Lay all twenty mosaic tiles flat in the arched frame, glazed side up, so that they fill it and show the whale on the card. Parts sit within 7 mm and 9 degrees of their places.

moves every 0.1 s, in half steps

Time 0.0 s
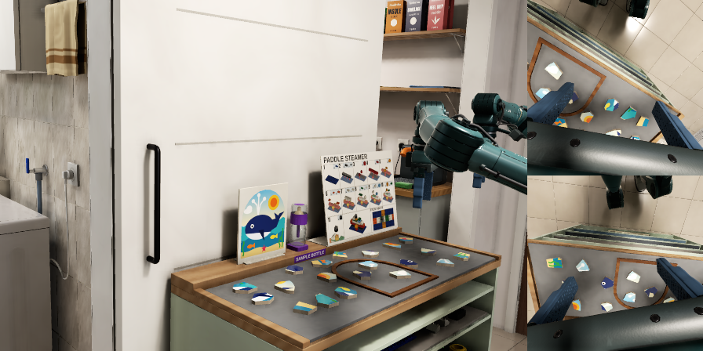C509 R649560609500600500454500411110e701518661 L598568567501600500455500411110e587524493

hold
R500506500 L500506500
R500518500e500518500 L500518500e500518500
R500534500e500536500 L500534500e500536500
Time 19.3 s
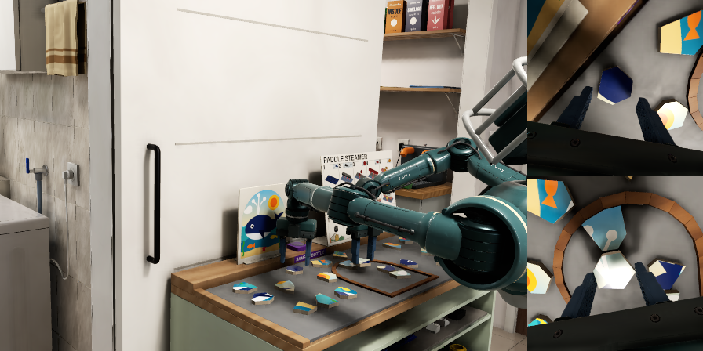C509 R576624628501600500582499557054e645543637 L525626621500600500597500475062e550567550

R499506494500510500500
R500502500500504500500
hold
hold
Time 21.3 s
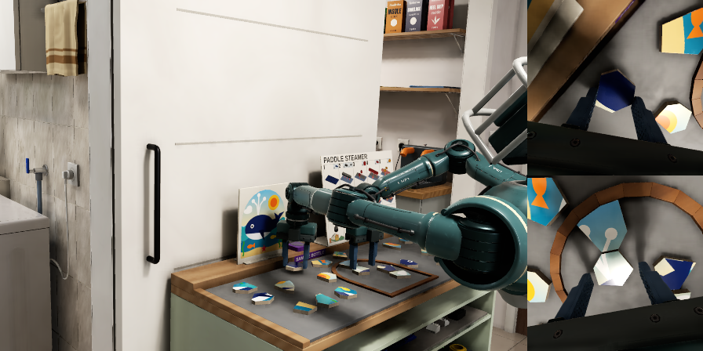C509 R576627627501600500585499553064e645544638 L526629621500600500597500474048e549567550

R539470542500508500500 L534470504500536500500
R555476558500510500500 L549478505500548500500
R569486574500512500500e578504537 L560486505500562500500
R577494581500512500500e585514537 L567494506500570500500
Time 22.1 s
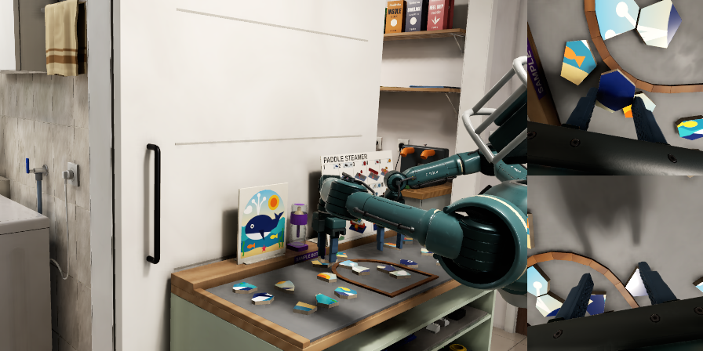C509 R605621658500600500593500538064e677547650 L551623623500600500539500408048e548562548

R569500574502512499500e562522509 L570500507500574500500
R557500562500510500500e552528508 L572500506499574498500
R540500544500508500500 L572500506499574498500
R524500526 L573500508500574500500
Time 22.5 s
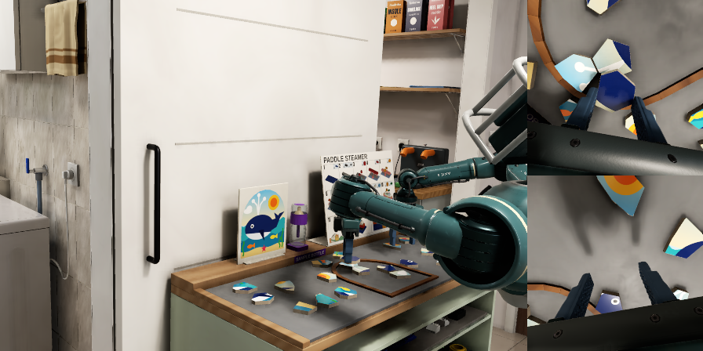C509 R618621671500600500595500531064e688552651 L566623624500600500486500401048e551562551

R511500512502502499500 L572502506500574500500
L569506505500572500500e523498521
R500500500 L560510505500564500500
L551512506500552500500
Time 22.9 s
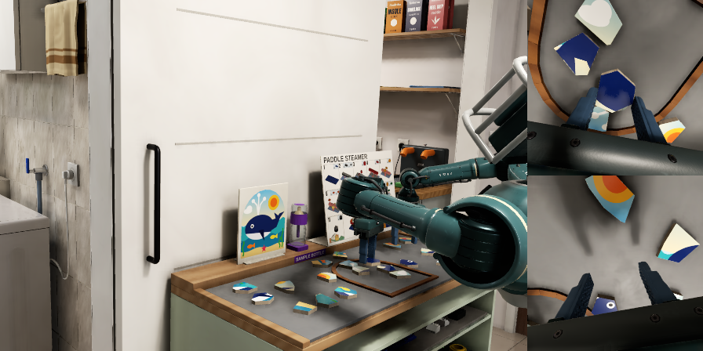C509 R619621672500600500595500530064e689551651 L580624625500600500439500421048e556562555

L536514503500536500500
L522512502500522500500
L509508500500510500500
hold
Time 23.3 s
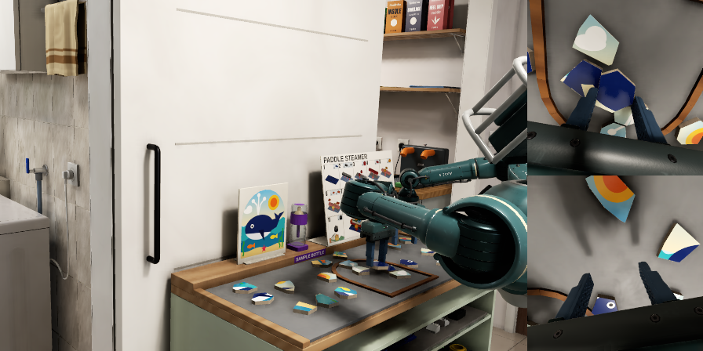C509 R619621672500600500595500530064e689551651 L586626626500600500425500434048e558564557

L500500500
hold
hold
L501506497
L503512494
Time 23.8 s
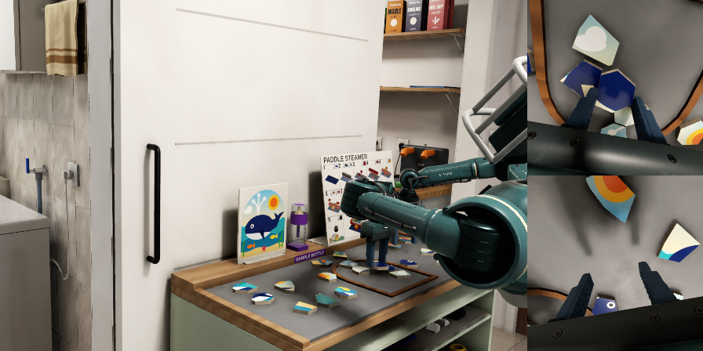C509 R619621672500600500595500530064e689551651 L586627626500600500425500434048e558564556

L502516495
L501516497
L499512503
L498506505
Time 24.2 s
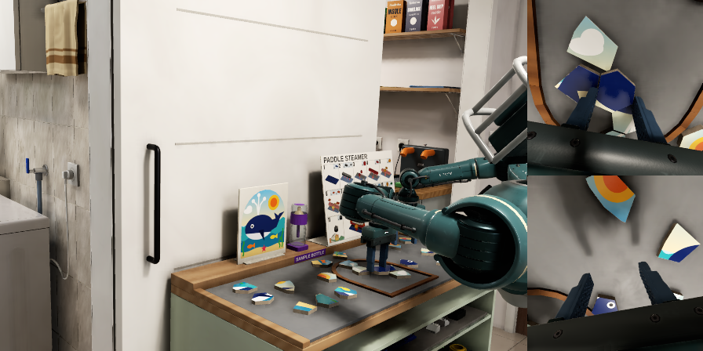C509 R619621672500600500595500530064e689551651 L586630625500600500425500434048e557565556

hold
L501502502500500500510
L500500500500500500505
L500500500
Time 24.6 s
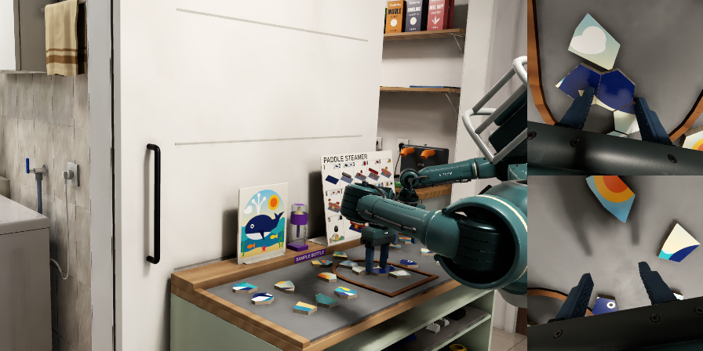C509 R619621672500600500595500530064e689551651 L586630626500600500425500434057e558566557

hold
hold
L500492500
L502482499500500500511
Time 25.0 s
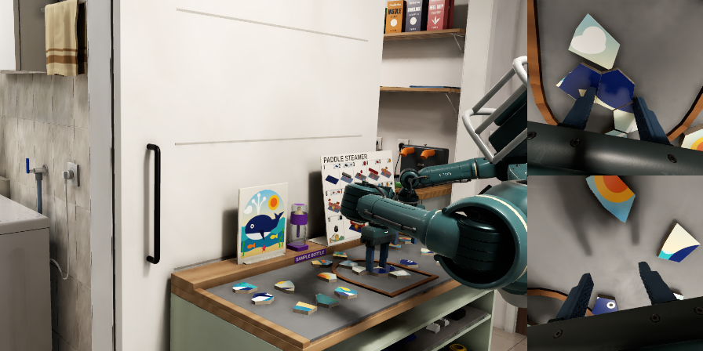C509 R619621672500600500595500530064e689551651 L586629626500600500425500434053e558565557

L510472497500502500500
L523468492500506500500
L541474484500514500500
L556486478500518500500
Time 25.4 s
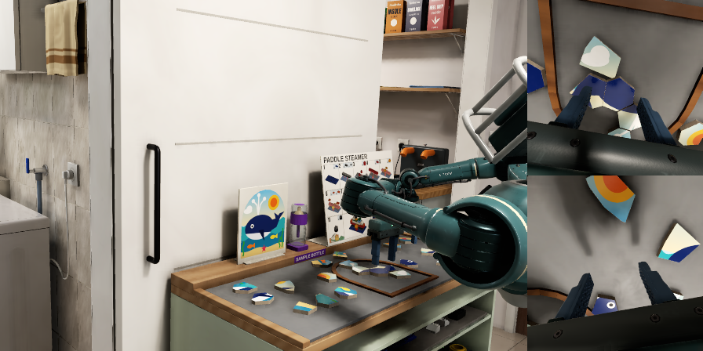C509 R619621672500600500595500530064e689551651 L592624623500600500421500439064e558562557

L563500477500520500500
L557510480499518498500
L544514485499512498500
L526514490500508500500
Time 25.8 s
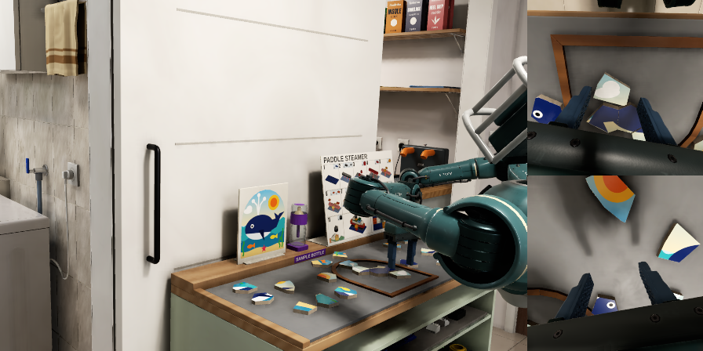C509 R619621672500600500595500530064e689551651 L603625619500600500415500448064e560562558

L511508496
hold
L500500500
hold
L500502500
L500512500
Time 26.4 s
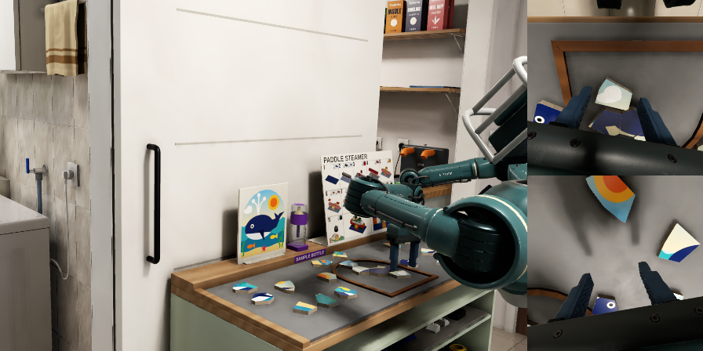C509 R619621672500600500595500530064e689551651 L604626619500600500414500449064e560562558

L499520498
L499522498
L500520500
L500514500
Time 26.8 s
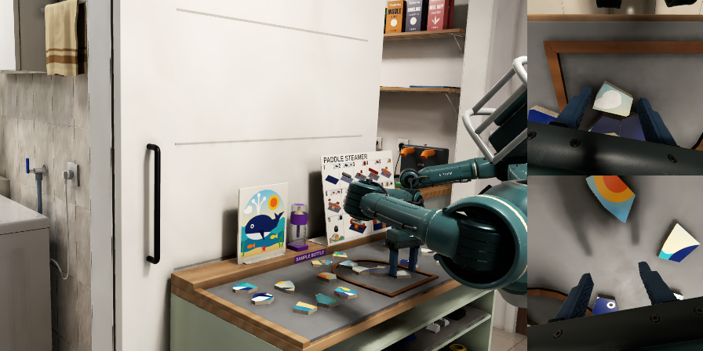C509 R619621672500600500595500530064e689551651 L604630619500600500414500449064e560565558

L500506500500500500483
L498502501
hold
L500500500
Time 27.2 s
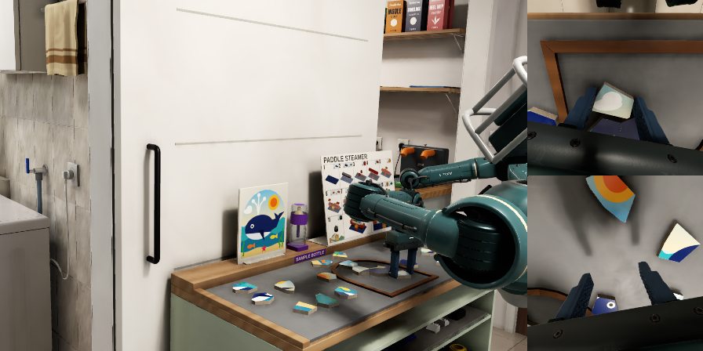C509 R619621672500600500595500530064e689551651 L604631619500600500414500449051e560565558

hold
hold
L500498500
L500488500
L500478500500498500500
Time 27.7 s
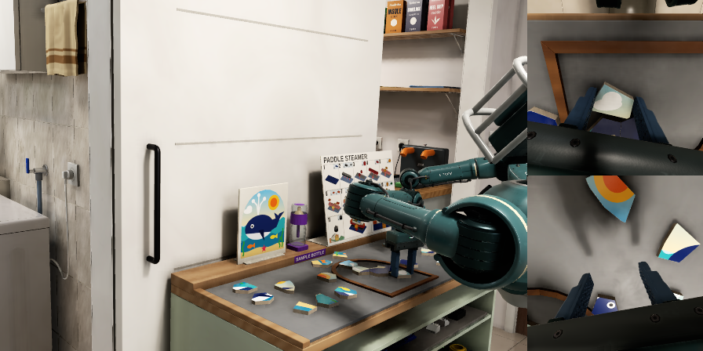C509 R619621672500600500595500530064e689551651 L604630619500600500414500449051e560565558

R500498500 L494470497500490500500
R498498497 L485468490500480500500
R497500486 L473470481500464500500
R496500468 L463476475500450500500
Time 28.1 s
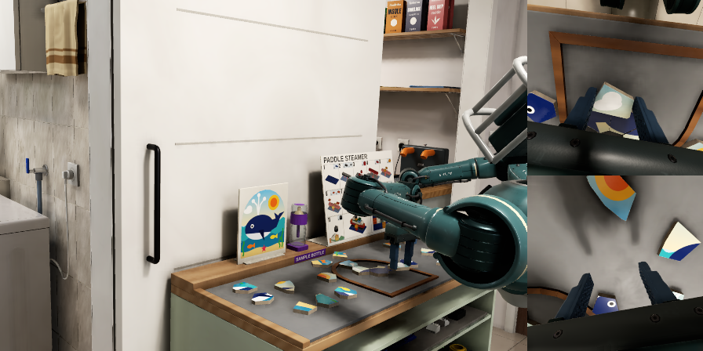C509 R619621671500600500595500530064e689551651 L601624617500600500422500437051e557561556

R493502442 L453488469500436500500e463480466
R490504421 L447496466500428500500e460482461
R489510415497500499500 L444500465500426500500e458488457
R489514419 L442498466500424500500e459490454
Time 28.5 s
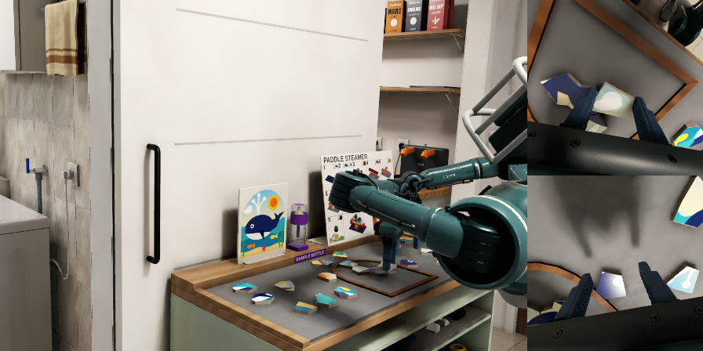C509 R617622659500600501595499530064e689550651 L592623611500600500456500410051e549557548

R492516440 L443500468500424500500e464488456
R496512463 L443500468500424500500e466490455
R498506485 L441500469500424500500e468490454
R500502496 L440500470500424500500e471492457
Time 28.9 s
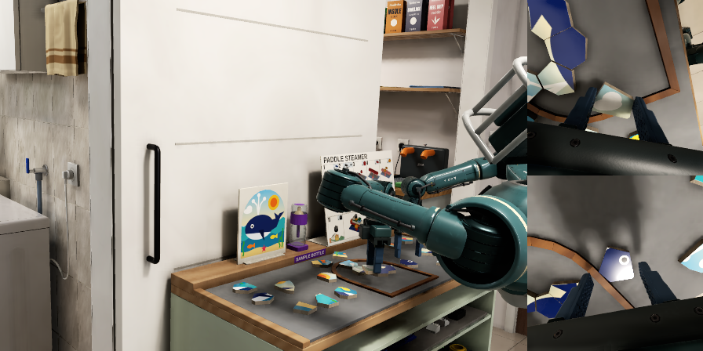C509 R615625648501600500595499530064e687550651 L578623603500600500517500402051e541555538

L439500472500424500500e474492457
L441500476500424500500e478492460
L437500482500424500500
L436500492500422500500
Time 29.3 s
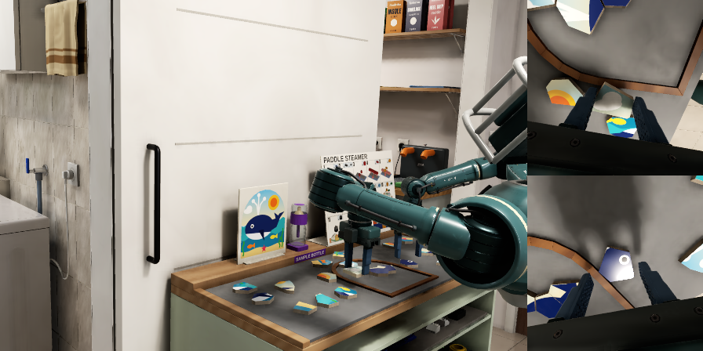C509 R615625648501600500595499530064e687550651 L567623598500600500562500422051e536554529

L447500516500424500500
L463500537500424500500
L486500553501424502500
L505500562501424502500
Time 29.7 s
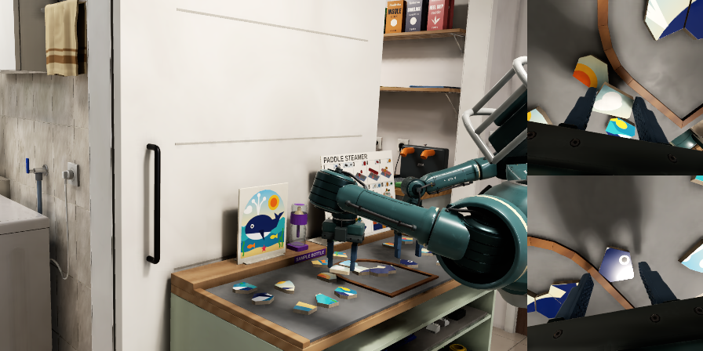C509 R615625648501600500595499530064e687550651 L557623604500600500597500474051e538555533

L519500563501426502500
L523504563500426500500e543500556
L523510554500434500500e541502548
L522514543502446499500
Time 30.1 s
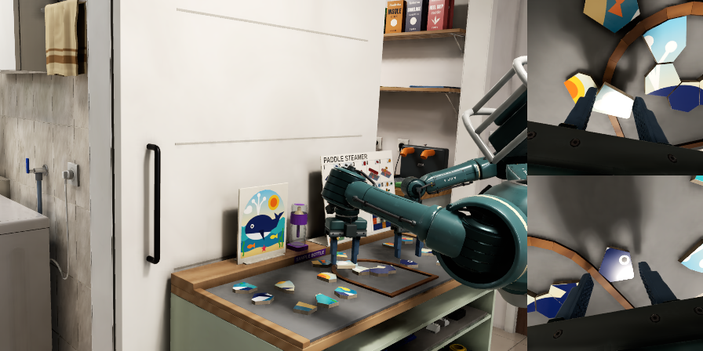C509 R615625648501600500595499530064e687550651 L560623616500600499598500521051e547555545

L516514528501462502500
L510512517501476502500
L505506509
hold
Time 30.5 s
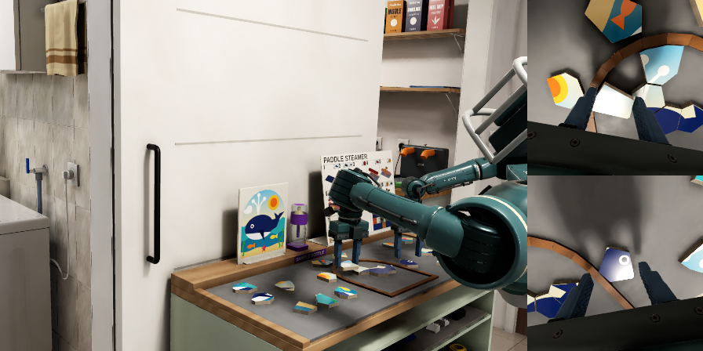C509 R615625648501600500595499530064e687550651 L563626621500600500589501545051e550557549

hold
L500500500500500500500
R500502500
R500508500 L499506498
R500514500 L498514497
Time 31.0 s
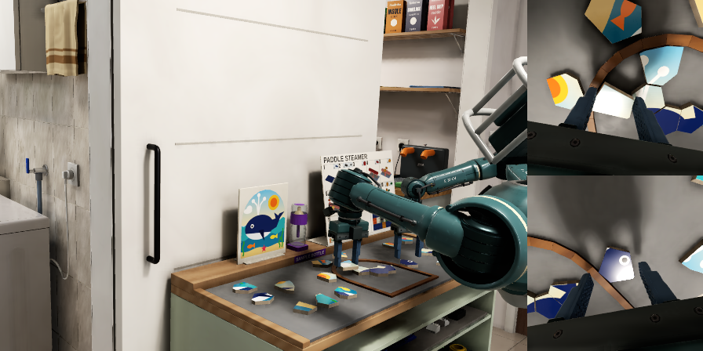C509 R615625648501600500595499530064e687550651 L563627621500600500589501545051e550557549

R500518500 L498516497
R497518499 L499514498
R500516500 L501508502
R500512500 L502504503
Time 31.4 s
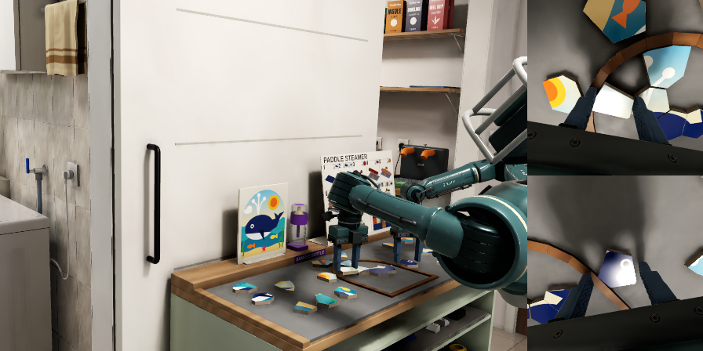C509 R615629648501600500595499530064e686551651 L563629621500600500589500545051e550558549

R500508500 L503504501
R500504500500500500483 L502506499499500498510
L500504500499500498506
hold
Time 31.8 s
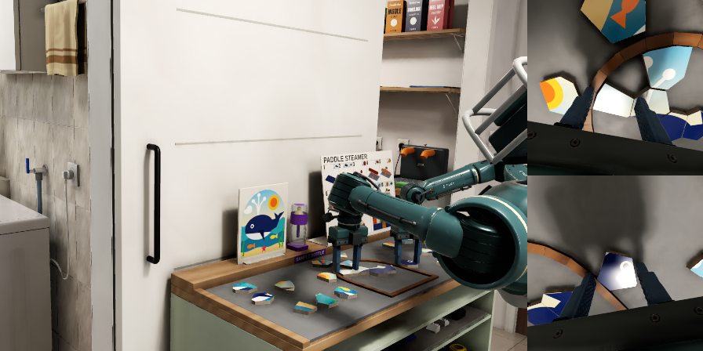C509 R615630648501600500595499530053e686552651 L563630621500600499589500545057e550559549

hold
R500498500
R500490500 L500492500
R499478498500498500500 L499482498501500502516
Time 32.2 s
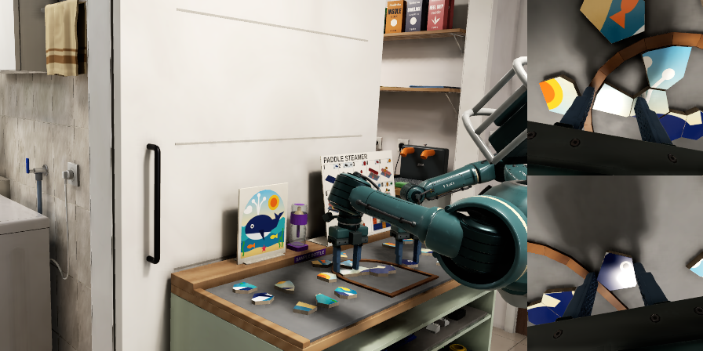C509 R615629648501600500595499530051e686552651 L563630621500600499589500545057e550559549

R495470496500490500500 L487472489503498501500
R492466493500480500500 L473468476502496499500
R484470488500464500500 L451472457499492498500
R480476481500448500500 L435480440500490500500
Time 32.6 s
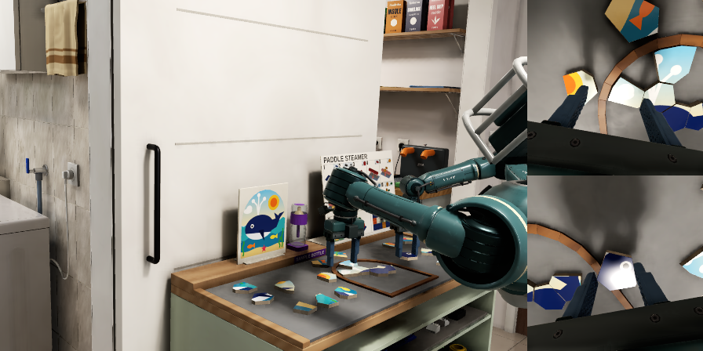C509 R614623646501600500590499544051e685550651 L558624616500600500588500547073e545555543

R475488475500434500500e474494498 L417492425500488500500
R471496473500424500500e470496499 L405496416500488500500
R469500474500422500500e467498498 L401500413500488500500
R469500474500422500500 L400500411498486501500
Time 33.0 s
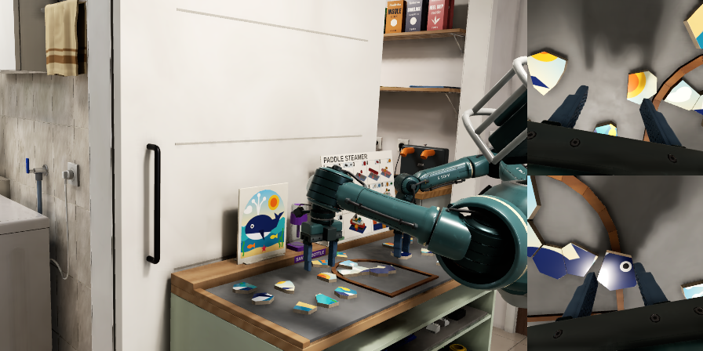C509 R609621642501600500562500579051e679549650 L541623602500600501584499554073e535553525

R468500472500422500500 L402500410498486501500
R468500472500422500500 L402502410499486498500e475502418
R471500473500422500500 L402504410499486498500e481502421
R471500473501420502500 L403504412498486501500
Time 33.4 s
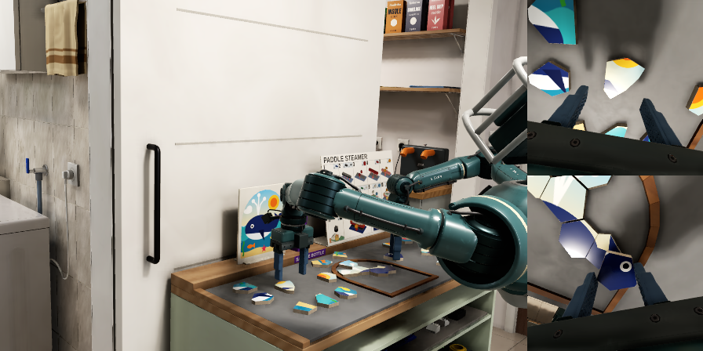C509 R601621635501600500502500600051e672550650 L518623580501600500577499564073e529554507

R469500474498422501500 L416508423498488501500
R469500474500422500500 L430514436500490500500
R469500474500420500500e466500492 L450516455500492500500
R470500471500420500500 L471512473
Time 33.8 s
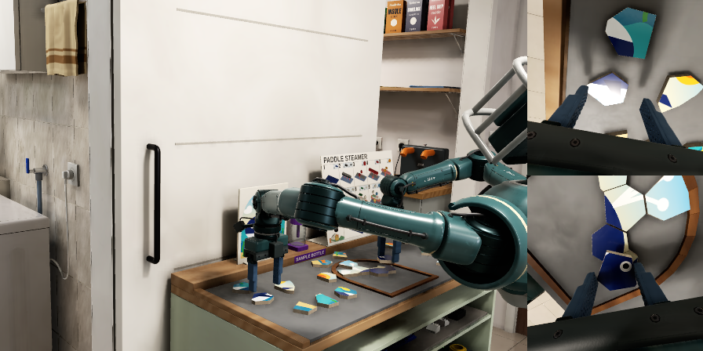C509 R595621629501600500447500585051e665551649 L503625566501600500572499569073e527556497

R469498474500422500500 L487506489
R469500474500422500500
R471500473500420500500
R470500471501420502500
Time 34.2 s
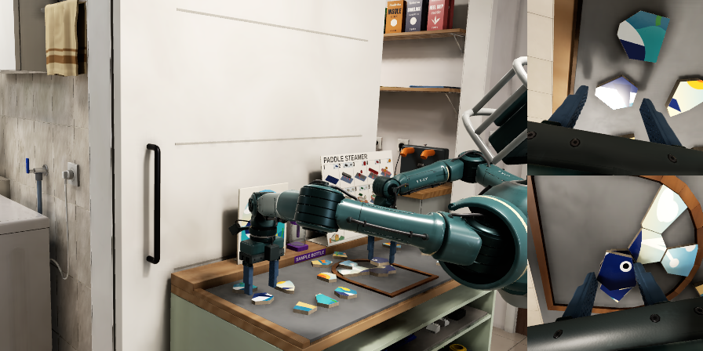C509 R588621624501600500409501541051e657553647 L501626565500600500572500570073e527557496

R470502471500422500500
R469504474500424500500e465508487
R474510478500432500500e471508489 L500500500
R478514480500442500500e476510490
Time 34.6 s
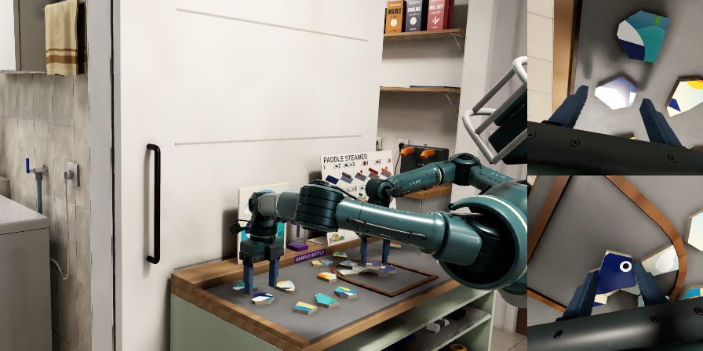C509 R582622618501600500401501488051e650555644 L501626565500600500572500570073e527557496

R485514485500460500500e483510494
R491510491500476500500
R496506497
R500504500500496500500
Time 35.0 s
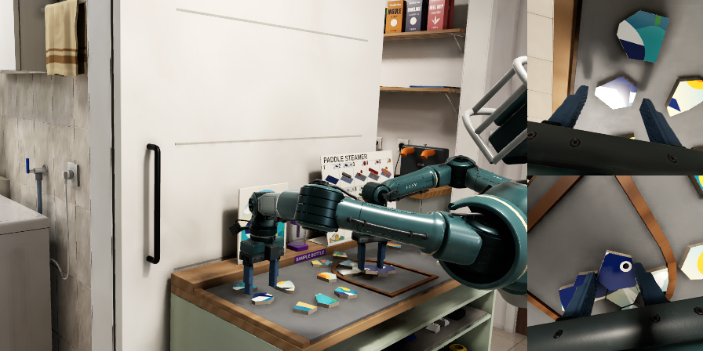C509 R580625616501600500405501468051e647557643 L501626565500600500572500569073e527557496

hold
hold
R500498500
hold
hold
R500498500
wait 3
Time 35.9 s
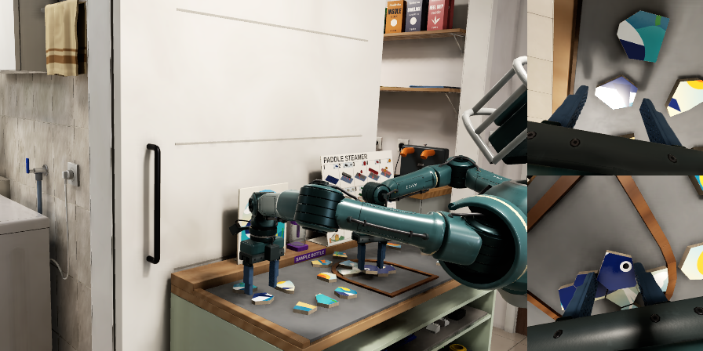C509 R580625616501600500406501467051e647556643 L501626565500600500572500570073e527557496

R502506499500502500500 L502508499
R503514498 L503514501
R503518498 L503520501
R500516500 L500518500
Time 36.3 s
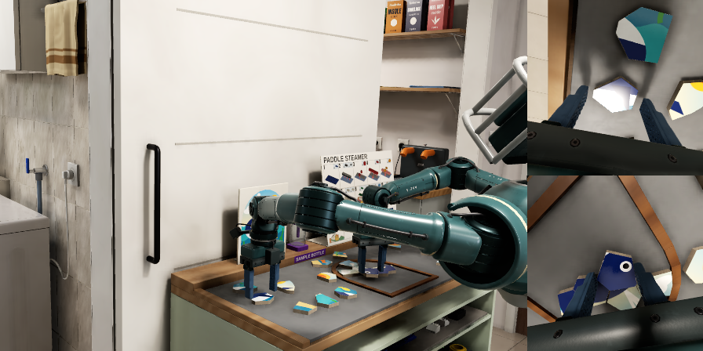C509 R580627616501600500405501468051e647558644 L502629565500600500572500570073e527558496

R498512501 L500516500
R497508504 L500512500
L500508500
R501502502500500500510 L500504500500500500482
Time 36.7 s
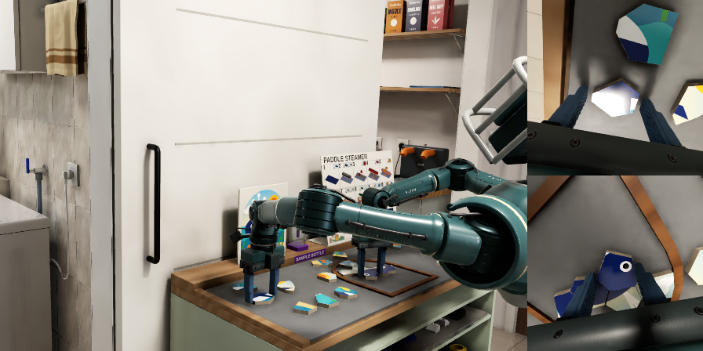C509 R580629616501600500405501468051e647559644 L502632565500600500572500569073e527559496

R500500500500502500505
hold
R500500500500500500500
R500498500 L500498500
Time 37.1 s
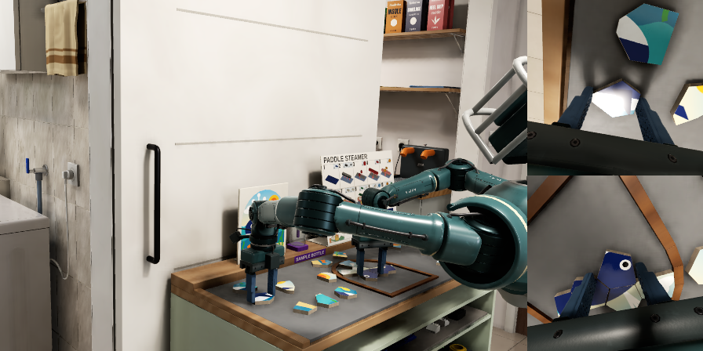C509 R580629616501600500405501469056e647559644 L502632565500600500572500570060e527559496

R500490500 L500488500
R503482501500500500507 L501478502
R513474507 L514470508
R527470515500502500500 L532466516500502500500
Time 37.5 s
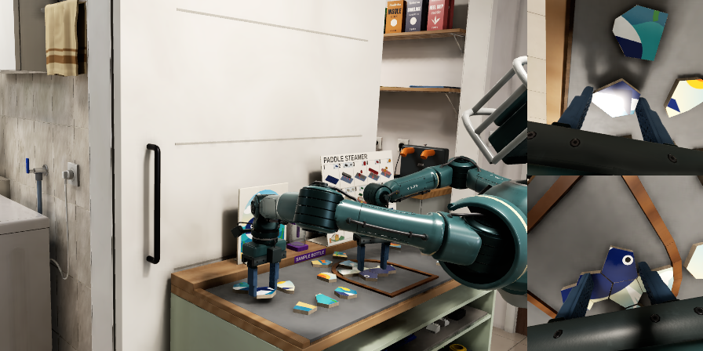C509 R582625617501600500405501469063e649557644 L504627566500600500572500569060e527558496

R550472527500506500500 L559468531
R572480540500508500500 L582476544500504500500e506476524
R587490550500510500500 L601488554500504500500e508476539
R597498556500510500500 L611496560500504500500
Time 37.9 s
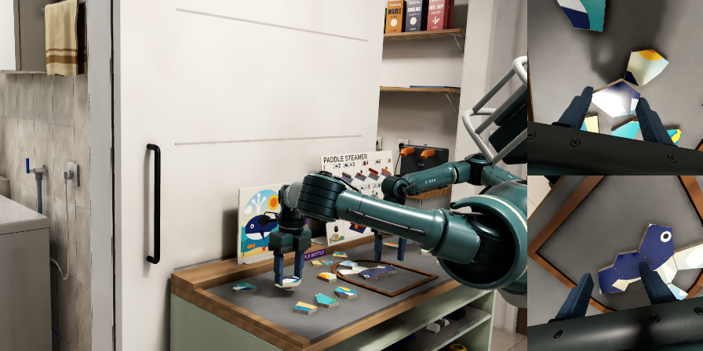C509 R598621626500600500403500475063e664555650 L522623576500600500574500568060e528553501

R603500557499510498500 L617500563500506500500
R604500559499510498500e618504510 L620500564500506500500
R604500559500510500500 L622500563500504500500
R603500557500512500500 L620498564502504499500
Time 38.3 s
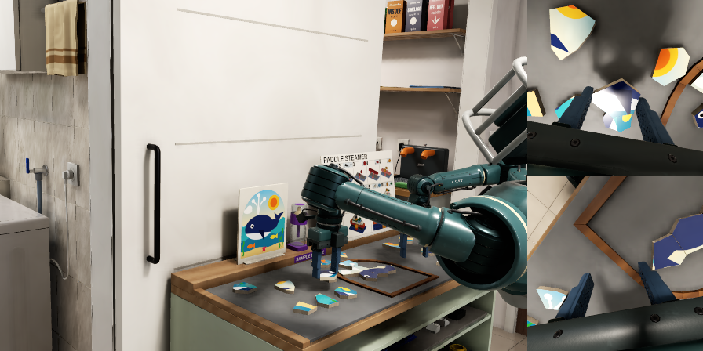C509 R620621638500600500402500482063e689556652 L547623589500600500576501565060e532550516

R603500557499512498500 L617498563501506497500e536488585
R600504556501510497500 L617500563
R588510552502508499500 L619502562500504500500
R574514543502508499500 L619504562500506500500
